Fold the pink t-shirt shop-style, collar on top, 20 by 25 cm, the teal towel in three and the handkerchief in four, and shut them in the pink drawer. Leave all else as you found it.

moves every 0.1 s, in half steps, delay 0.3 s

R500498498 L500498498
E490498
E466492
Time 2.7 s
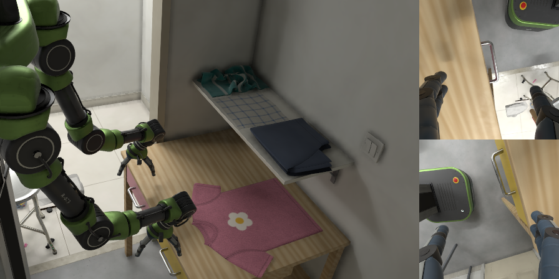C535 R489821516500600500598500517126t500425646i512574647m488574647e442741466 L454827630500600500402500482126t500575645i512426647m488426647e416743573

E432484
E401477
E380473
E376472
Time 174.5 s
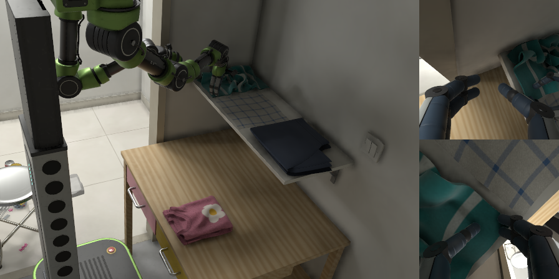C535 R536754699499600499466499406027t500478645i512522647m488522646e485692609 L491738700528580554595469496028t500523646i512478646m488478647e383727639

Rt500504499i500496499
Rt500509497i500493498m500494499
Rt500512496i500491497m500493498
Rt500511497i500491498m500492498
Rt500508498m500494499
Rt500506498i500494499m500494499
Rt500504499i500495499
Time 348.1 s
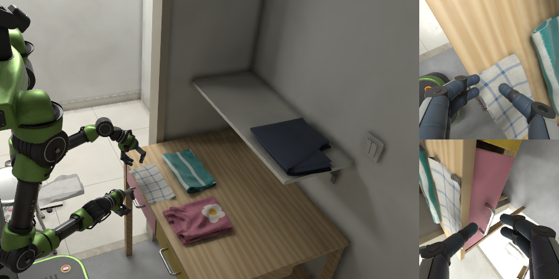C535 R450844597539569562460573444035t500474646i512525647m488525647e378793482 L451828650528595514596474490029t500524645i512477646m488478647e341801609

R483524529513502490500 L518504503505532516500
R484522528513504490500 L516504502505534516500m500501500
R484520528512508491500 L516502502503534515500
R485520526510510493500 L515502504503536515500
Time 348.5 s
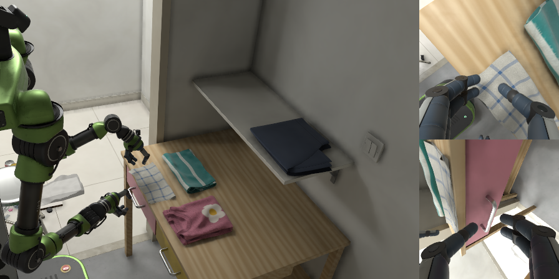C535 R446848602543559568466581452035t500474646i512525647m488525647e384795483 L454828651519597514594485471028t500523645i512478646m488478647e350801613

R484518528508512493500 L513504503501536516500
R485518526506512495500 L512506504501536516500
R485514526502514497500 L510504503499536514500
R486512525501518498500 L510504503497536513500t500499500i500501500m500501500
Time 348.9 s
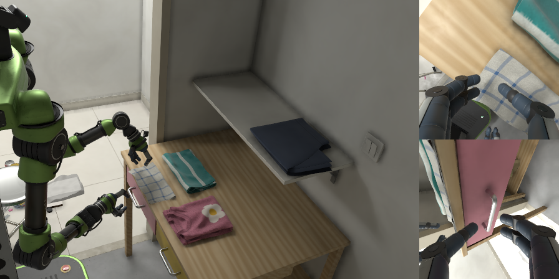C535 R444852608550552570468586460035t500474646i512525647m488525647e391797487 L457829651512598513587496450028t500523645i512478646m488478647e359800617

R487510523500520500500 L510504503497536513500t500497499i500502499m500502499
R487510523496520502500 L509506502496536512500t500499500i500501500m500501500
R490508523495520504500 L509504502494534511500
R491506521494522505500 L508504503494534511500
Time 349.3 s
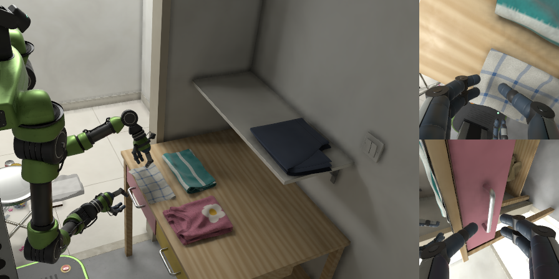C535 R442855612558549566466587465035t500474646i512525647m488525647e396799494 L459831652506599510573503432027t500522645i512478646m488479647e367799622

R491504518492522507500 L506504502493532510500
R491504518492520507500 L504504501494528508500
R493502512494514505500 L504502501495520506500
hold
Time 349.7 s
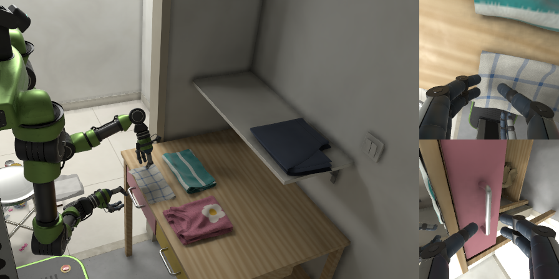C535 R440856616565552556460585467035t500474646i512525647m488525647e398801503 L461832652501600506556505417025t500522645i512479646m488479646e375796626

hold
L498498499
hold
hold
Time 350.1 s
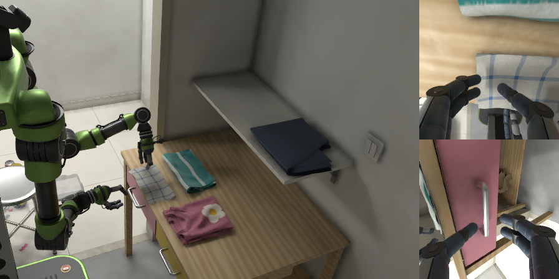C535 R439857618567556549455583468035t500474646i512525647m488525647e398801509 L462832653498600504546504411025t500522645i512479646m488479647e379794628

L498502499
L498508499
L500512497
L501514498
L502516497
L502516497
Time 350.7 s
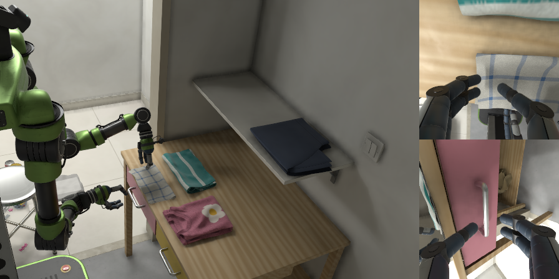C535 R439857618567556549455583468035t500474646i512525647m488525647e398801509 L462833653498600504546504411025t500522645i512479646m488479647e379794628

L501514496
L500512497
L500508497
hold
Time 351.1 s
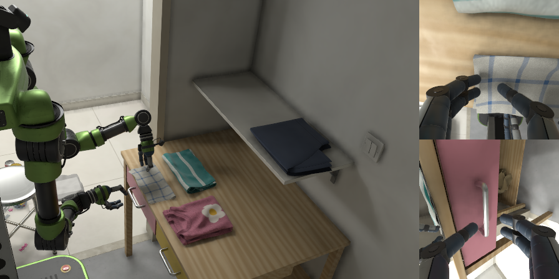C535 R439857618567556549455583468035t500474646i512525647m488525647e398801508 L462836652498600504546504411025t500522645i512479646m488479647e379794628

hold
hold
Lm500501500
Lt500496499i500503499m500503499
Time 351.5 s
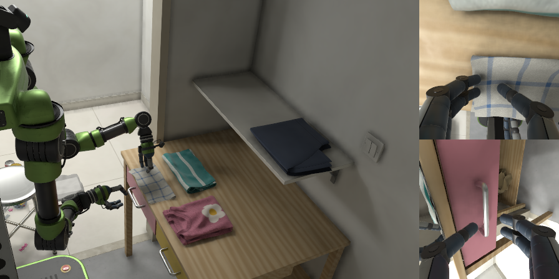C535 R439857618567556549455583468035t500474646i512525647m488525647e398801508 L462838652498600504546504411025t500521645i512479646m488479647e379794628

Lt500493498i500506498m500506498
Lt500492497i500506498m500506498
L500500497t500491497i500507498m500508498
Li500506499
Lt500492497i500507498m500507498
L500498497t500495499m500505499
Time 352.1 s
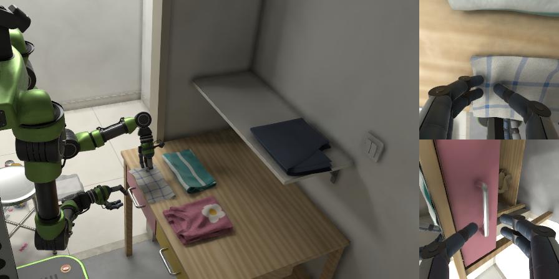C535 R439857618567556549455583468035t500474646i512525647m488525647e398801509 L462838652498600504546504411013t500514643i512484645m488485645e379794628

Lt500495499i500505499m500505499
L500498497t500498500i500503500m500503500
L501500496t500497500i500503500m500503500
Lt500499501i500502501
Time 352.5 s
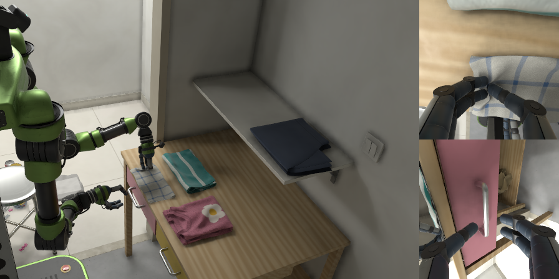C535 R439857618567556549455583468035t500474646i512525647m488525647e398801508 L463838652498600504546504411000t500506640i512491643m488492643e379794628

Lt500498500i500502500m500503499
L500498497t500498500i500502500
Lt500496499i500504499m500505499
L500500497
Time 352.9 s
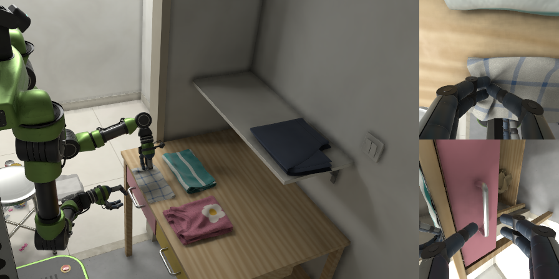C535 R439857618567556549455583468035t500474646i512525647m488525647e398801508 L463838651498600504546504411000t500505641i512494644m488494644e379794627

L500500497t500491496i500507497m500509497
Lt500486492i500512495m500513494
L500500497t500486492m500513494
L500500497t500487493i500511495m500513494
Lm500513494
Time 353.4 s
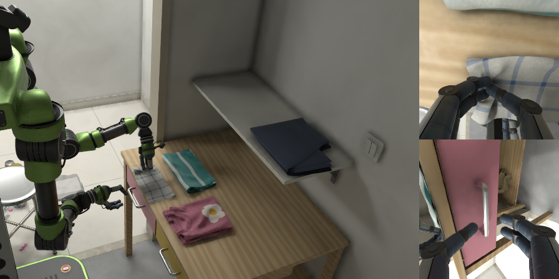C535 R439857618567556549455583468035t500474646i512525647m488525647e398801508 L463838651498600504546504411000t500503641i512496643m488495644e379794627

Lt500487493
Li500511495
Lm500513494
hold
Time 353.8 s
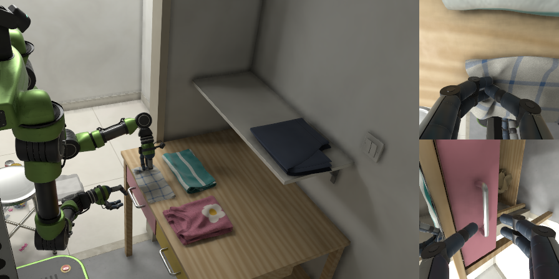C535 R439857618567556549455583468035t500474646i512525647m488525647e398801509 L463838651498600504546504411000t500502641i512497643m488496644e379794627

hold
L498494496497500498500
L499486494495500496500
L499478494491500496500
L500474493491500496500t500487493m500512494
L500472493489500494500m500512494
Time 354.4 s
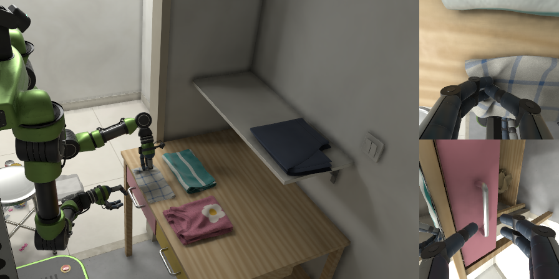C535 R439857618567556549455583468035t500474646i512525647m488525647e398801508 L463837650498600503546503411000t500501641i512497644m488497644e379794627

L500472493489500494500
L502474494491500496500t500487493i500512495
L502478494492500497500
L501486496i500512494
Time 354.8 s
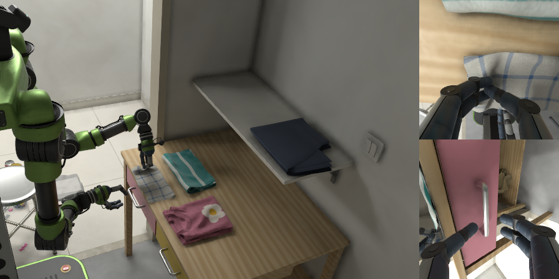C535 R439857618567556549455583468035t500474646i512525647m488525647e398801508 L463833649502600497546496411000t500501641i512497644m488497644e379794628

L500492497497500498500t500486492m500513494
hold
Li500512494
Lt500492495i500508496m500508496
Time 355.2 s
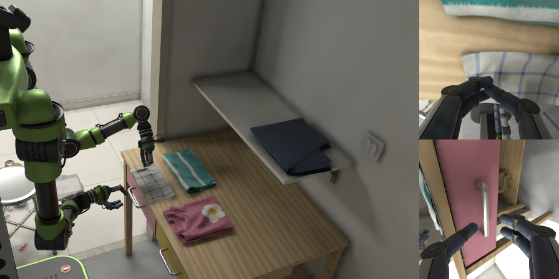C535 R439857618567556549455583468035t500474646i512525647m488525647e398801508 L464830648504600492546492412000t500501641i512497644m488497644e379794629

Lt500495497i500505497m500505497
L498498499502500501500t500504500i500496500m500497500
L497500500t500520503i500483502m500484502
L496500499503500502500t500527504i500478503m500478502
L496500499504500501500t500527503i500476502m500474502
L496500499506500502500i500483501
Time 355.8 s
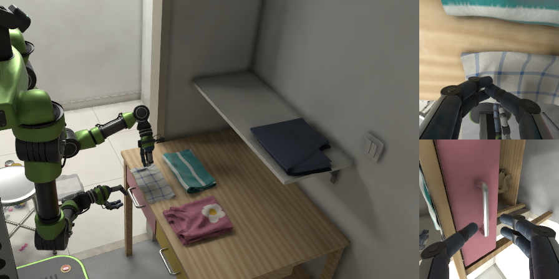C535 R439857618567556549455583468035t500474646i512525647m488525647e398801508 L464830648504600492546491412000t500503641i512496644m488496644e379794629

L496502499m500490500
L496504499505500504500t500502500i500496500
L496504499505500504500t500500501i500499500m500499500
L496504499506500502500
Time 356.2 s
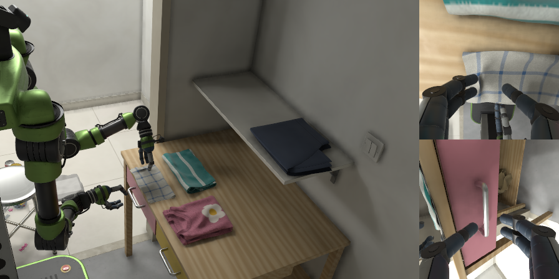C535 R439857618567556549455583468035t500474646i512525647m488525647e398801508 L463830649503600494546494411042t500531645i512472647m488471647e379794628

L496506499506500502500m500501500
L496508499
L497508500505500504500
L497508500506500502500
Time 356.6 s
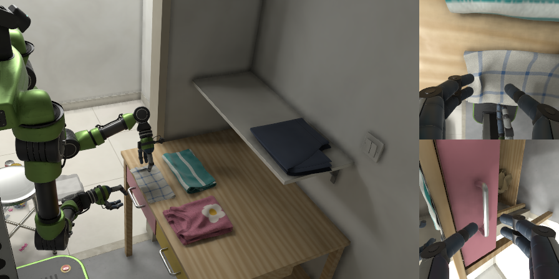C535 R439857618567556549455583468035t500474646i512525647m488525647e398801508 L463831649501600497546497411048t500533646i512468647m488468647e379794628

L498508499506500502500
L496510499
L496510499
L497512500
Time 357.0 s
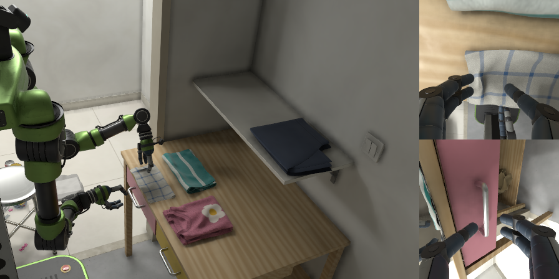C535 R439857618567556549455583468035t500474646i512525647m488525647e398801508 L462832649499600501546501411048t500533646i512468647m488468647e379794627

L498512499
L498514499
L498514499
L498512499
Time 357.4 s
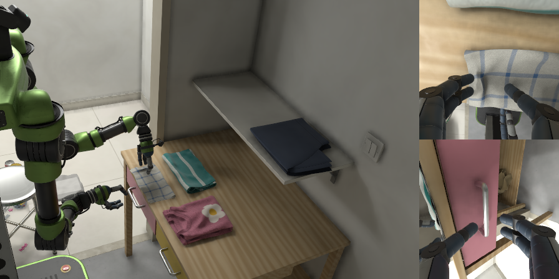C535 R439857618567556549455583468035t500474646i512525647m488525647e398801508 L462835649499600502546502411048t500533646i512468647m488468647e378795627

L498510499
L498506499
hold
hold
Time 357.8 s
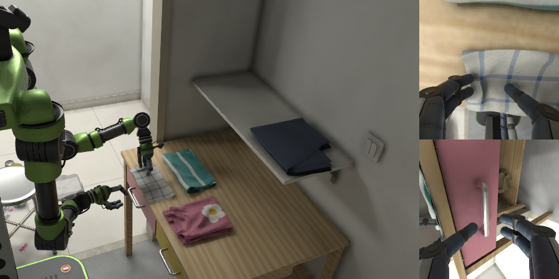C535 R439857618567556549455583468035t500474646i512525647m488525647e398801508 L462837649499600502546502411048t500533646i512468647m488468647e378795627

Lt500498500i500502500m500502500
Lt500493499i500506499m500505499
Lt500486497i500511498m500510498
Lt500480494i500516496m500515496
L498504499502500501500t500480494i500516496m500516496
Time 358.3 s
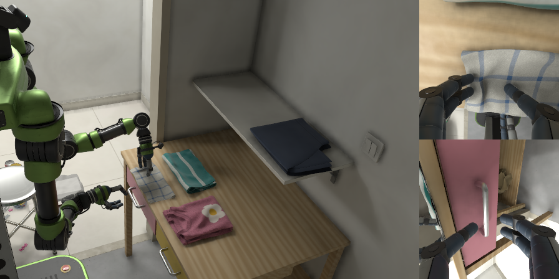C535 R439857618567556549455583468035t500474646i512525647m488525647e398801509 L462838649499600502546502411046t500532645i512469647m488469647e378795627

Lt500488497i500511498
Lt500497500i500505500m500505500
Lt500502502i500501501m500501501
Lt500505503i500498502m500498502
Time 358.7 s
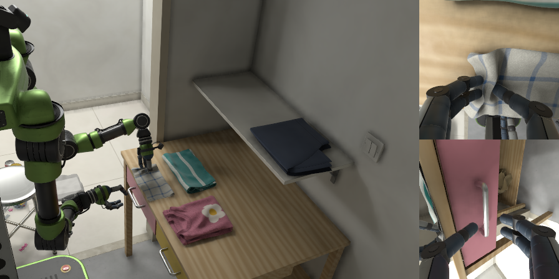C535 R439857618567556549455583468035t500474646i512525647m488525647e398801509 L462838649499600502546502411009t500511640i512485643m488485643e377795626

L498498499502500501500t500507504i500495503m500495503
Lt500509504i500493503m500494503
Lt500506503i500496502m500496502
Li500497502
Lt500504502i500498501
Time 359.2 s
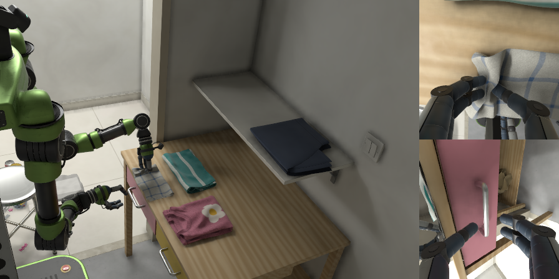C535 R439857618567556549455583468035t500474646i512525647m488525647e398801508 L462838649499600502546503411010t500513642i512487644m488486645e378795626

Lt500498500i500503499m500504499
L498502499502500501500t500492497i500507497m500508497
Lt500485494i500512496m500513496
L498502499504500501500t500483492i500514495m500515495
Lt500486493i500513495m500513495
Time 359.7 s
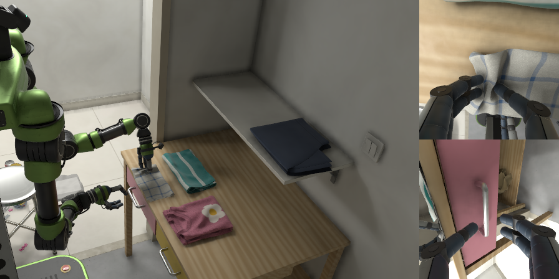C535 R439857618567556549455583468035t500474646i512525647m488525647e398801509 L462838649498600503546503411016t500516644i512483646m488482646e378795626

Lt500487494i500512496m500511496
L500498500502500501500
Li500513495m500511495
L500500500502500501500t500486493m500512495
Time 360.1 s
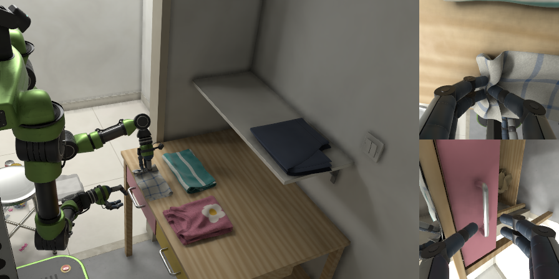C535 R439857618567556549455583468035t500474646i512525647m488525647e398801508 L462838649498600505546505411000t500507641i512491644m488492644e378795626

L498500499
Li500513494
hold
hold
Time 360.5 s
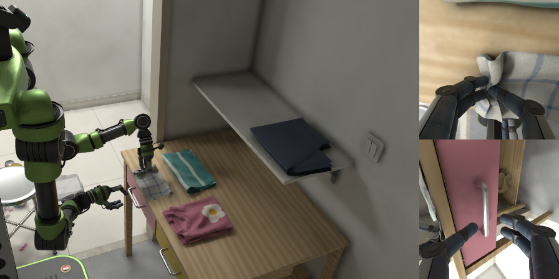C535 R439857618567556549455583468035t500474646i512525647m488525647e398801508 L462838649497600505546506411000t500507641i512491644m488492644e378795626

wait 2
L500492497503500502500
L501482496506500502500
L502474494508500503500
L502470491509500504500
L503470490509500504500
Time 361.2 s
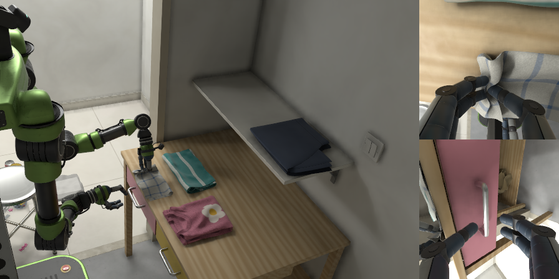C535 R439857618567556549455583468035t500474646i512525647m488525647e398801508 L462837649496600507546508411000t500506641i512491644m488493644e378795626

L504470488511500506500
L505472486511500506500
L507472485511500506500
L509474482512500507500
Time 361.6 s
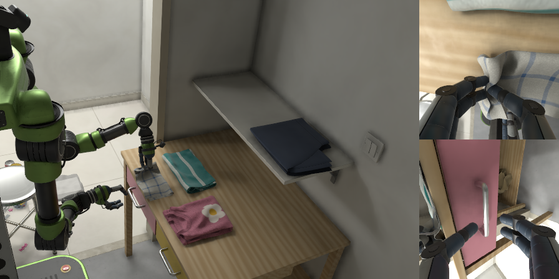C535 R439857618567556549455583468035t500474646i512525647m488525647e398801508 L463832648494599512546514412000t500506641i512491644m488493644e380794625

L507476480516500509500
L510480477518500509500
L511482476518500509500
L513482473518500509500t500486493
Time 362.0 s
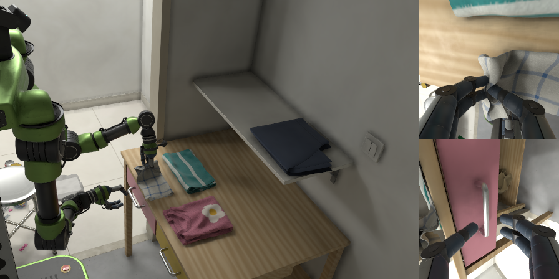C535 R439857618567556549455583468035t500474646i512525647m488525647e398801508 L464828645490598520545522413000t500506641i512491644m488493644e383793624

L513484470518500509500
L513486470517500508500i500514494
L513490470515500507500
L512492474512500507500
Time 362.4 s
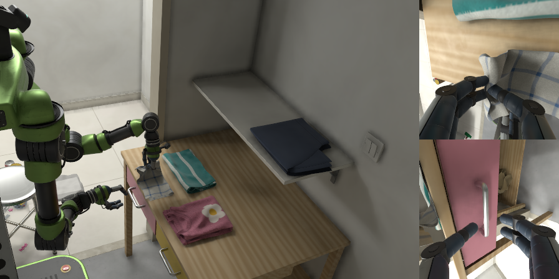C535 R439857618567556549455583468035t500474646i512525647m488525647e398801508 L466824641484594531543535417000t500506641i512491644m488493644e387792621

L511494476511500506500
L505494484508500503500t500486493m500512495
L502496491
hold
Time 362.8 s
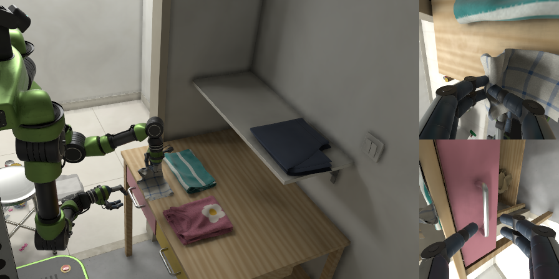C535 R439857618567556549455583468035t500474646i512525647m488525647e398801508 L469823636479590539541544420000t500506641i512491645m488493644e391790618

Lt500485493
Lm500513494
Lt500485492
L503500492503500502500i500515494
L507502485509500504500
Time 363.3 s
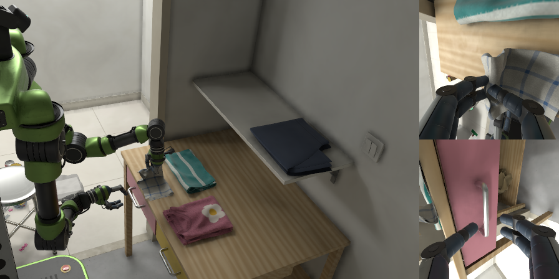C535 R439857618567556549455583468035t500474646i512525647m488525647e398801508 L469822635478588541541547422000t500506642i512491645m488492644e392790617

L510506477512500507500i500515493
L511508476514500505500t500485492m500514494
L513510473515500507500
L513510473515500507500
L512514474516500509500i500515493
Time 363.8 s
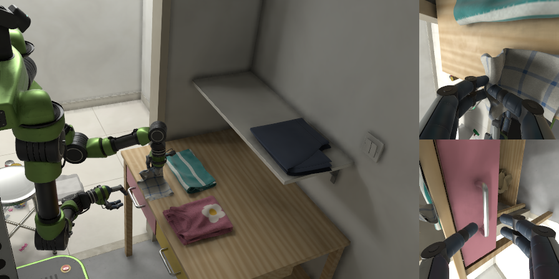C535 R439857618567556549455583468035t500474646i512525647m488525647e398801508 L470823633476586545540551424000t500506642i512492645m488492644e394789615

L511514476517500508500
L510516477515500507500
L509518479514500505500
L507520480511500506500
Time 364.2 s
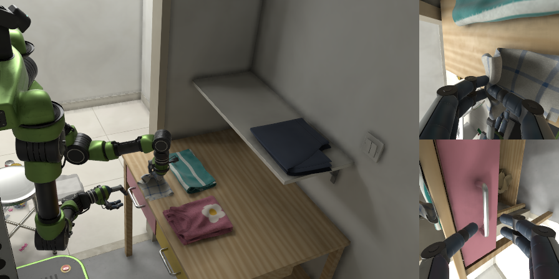C535 R439857618567556549455583468035t500474646i512525647m488525647e398801508 L473825628472580553537560429000t500506642i512492645m488493645e397787611

L506522482511500506500
L505522486509500504500
L504522488509502504500
L503520490508500503500
